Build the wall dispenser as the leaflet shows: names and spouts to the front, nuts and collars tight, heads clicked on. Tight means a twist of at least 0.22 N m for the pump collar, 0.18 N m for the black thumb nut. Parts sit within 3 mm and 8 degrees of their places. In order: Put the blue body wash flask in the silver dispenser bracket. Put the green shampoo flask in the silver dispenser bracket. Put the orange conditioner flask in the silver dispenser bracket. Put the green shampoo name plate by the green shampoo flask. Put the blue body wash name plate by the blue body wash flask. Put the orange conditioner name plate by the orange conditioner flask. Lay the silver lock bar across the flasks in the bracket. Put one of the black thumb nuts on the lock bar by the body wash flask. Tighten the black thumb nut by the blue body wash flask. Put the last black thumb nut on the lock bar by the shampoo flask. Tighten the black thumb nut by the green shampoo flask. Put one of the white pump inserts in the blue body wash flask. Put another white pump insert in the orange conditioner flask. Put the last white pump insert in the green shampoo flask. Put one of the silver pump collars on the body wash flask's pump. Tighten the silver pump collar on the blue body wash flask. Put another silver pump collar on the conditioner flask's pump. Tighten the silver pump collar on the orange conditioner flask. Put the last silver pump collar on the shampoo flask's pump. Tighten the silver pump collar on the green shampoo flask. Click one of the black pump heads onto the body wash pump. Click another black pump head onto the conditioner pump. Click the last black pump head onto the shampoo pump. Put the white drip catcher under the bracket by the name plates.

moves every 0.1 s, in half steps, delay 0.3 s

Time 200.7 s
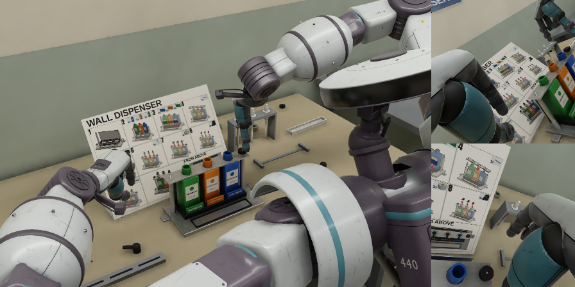C531 R521665546500600500494500600067t522497653i522615655m508554593e628584552 L444664471513585551479552418004t521459653i524424655m508446593e450622313

R544502616500510500500t500510497i501489491 L475502484504506499500e501538497
R543500614500510500500t501510490i502490486 Le500514500
R544502616500512500500t502511483i503491485
R543498618503512501500t502509483i502491490e539516500
R542502617502510499500t501507489i501497495e530516501 L500500500
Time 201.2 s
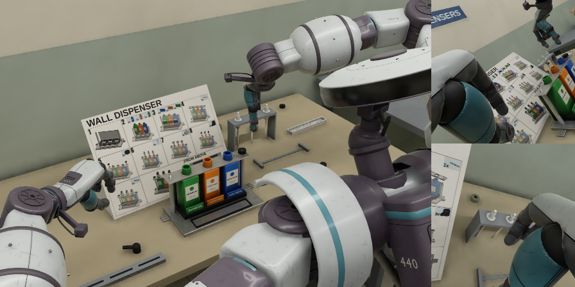C531 R531665571500600499501501600043t522513652i522599648m508554593e644594556 L435664465519581555474558423004t521459653i524424655m508446593e451634311

R541502615502510499500t500505496i500497499e522518502
R541504615502510499500i501497500e516518503
R542502617503512501500e511514502
R542508617503512501500t500501500i500498500e504518505
R541518615503510501500t500502500e500520506
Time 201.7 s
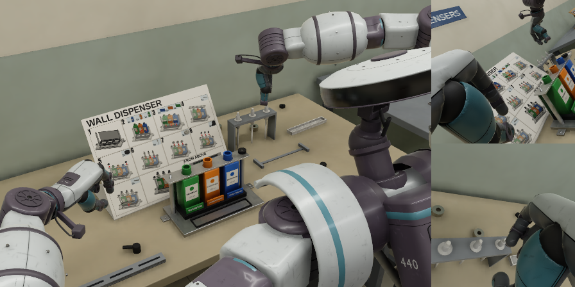C531 R542665603500600499511501599025t524526633i525589635m508554593e651599556 L435664465519581555474558423004t521459653i524424655m508446593e451633310

R539534609502510499500t500503499i500497499m500500499
R536546606502512499500t500501500i500499500m501500500
R534562600503512501500t500501500i500499500
R533570597503510501500t500501500i500501500m500500501e475538514
R531576593503510501500t500501500i500501500
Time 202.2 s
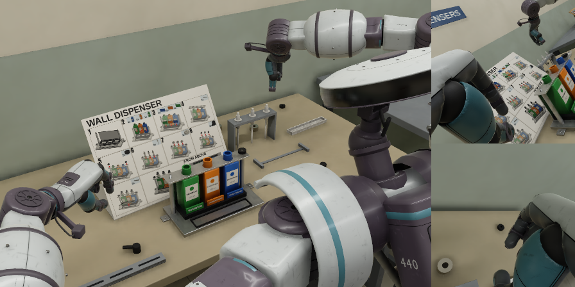C531 R554670633500600498522501598020t524529633i525585635m508554592e649606558 L435664465519581555474558423004t521459653i524424655m508446593e451633310

R530576591503510501500
R530578591503510501500 L500500500
R532578590502510499500e449552513
R529578583502510499500e446554510
R522574569504508500500e450554508
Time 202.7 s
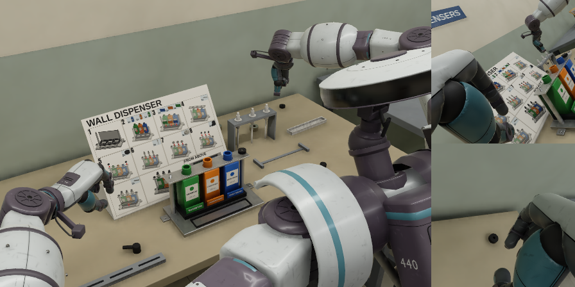C531 R563689660500600498531502595019t524530633i525586635m508554593e641619562 L435664465519581555474558423004t521459653i524424655m508446593e451633311

R513564546504506500500e461544504
R505550524
R501532508
hold
R497502499
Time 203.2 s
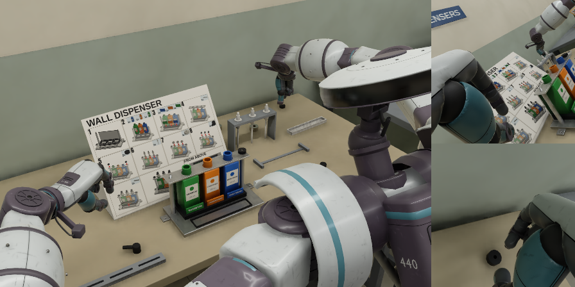C531 R570707678500600499538501593019t524530633i525586635m508554593e628631564 L435664465519582555474558423004t521459653i524424655m508446593e451633311

hold
R498502501
R504494500
R513480501
R515482501
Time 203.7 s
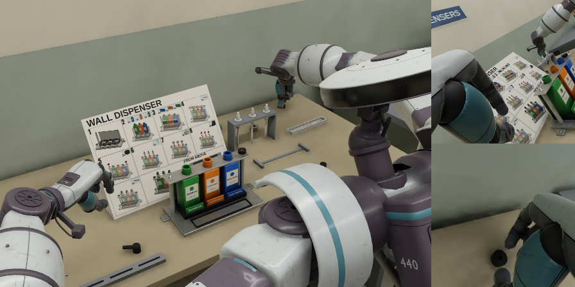C531 R570709679500600500538500593019t524530633i525586635m508554593e628632564 L435664465519581555474558423004t521459653i524424655m508446593e451633311

R511504500500502500500
R506518500
R503512501500500500500
hold
hold
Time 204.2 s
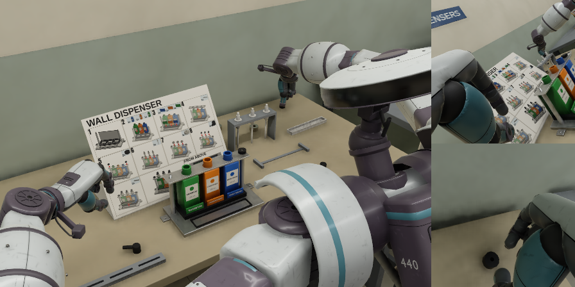C531 R573708679500600500539500592019t524530633i525586635m508554593e631632564 L435664465519581555474558423004t521459653i524424655m508446593e451633310

R499500498
hold
hold
R500502500
hold
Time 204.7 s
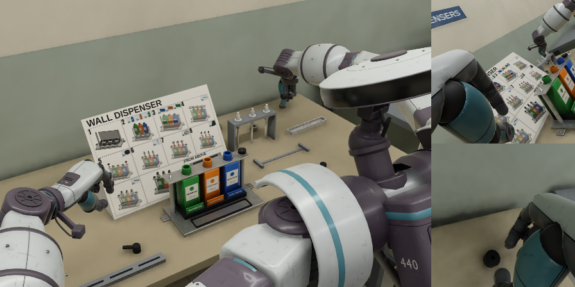C531 R573709679500600500538500592019t524530633i525586635m508554593e631632564 L435664465519581555474558423004t521459653i524424655m508446593e451633311

hold
R498500501
hold
hold
R499504503
R495508504
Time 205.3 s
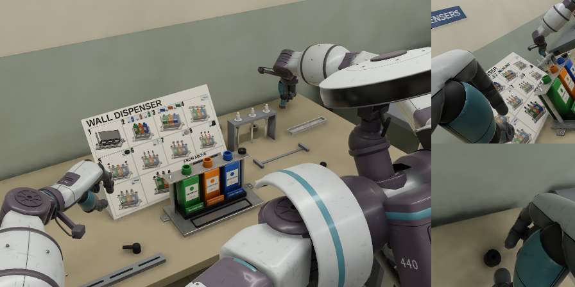C531 R573709679500600500538500592019t524530633i525586635m508554593e631632564 L435664465519581555474558423004t521459653i524424655m508446593e451633311

R493510505
R495508504
R496508506
R498510505
R497512503
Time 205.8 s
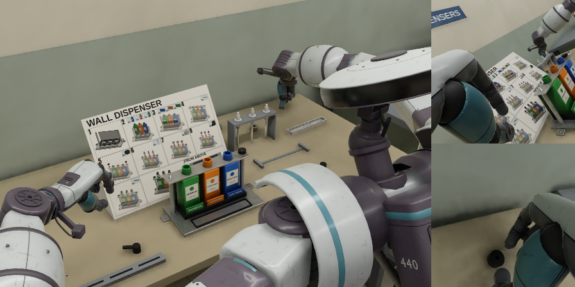C531 R572711680500600500538500592019t524530633i525586635m508554593e628634564 L435664465519581555474558423004t521459653i524424655m508446593e451633311

R499512503
R498510501
R498510501
R498508501
R500500500
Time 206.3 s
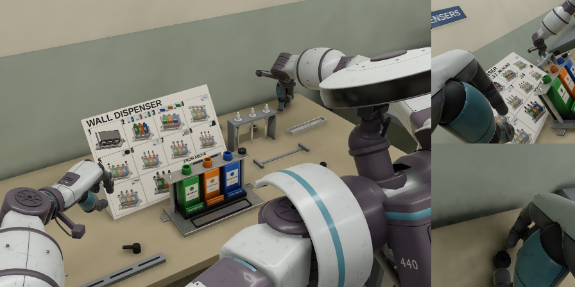C531 R571714681500600500538500592019t524530633i525586635m508554593e626636564 L435664465519581555474558423004t521459653i524424655m508446593e451633311

Ri500501501
hold
hold
hold
hold
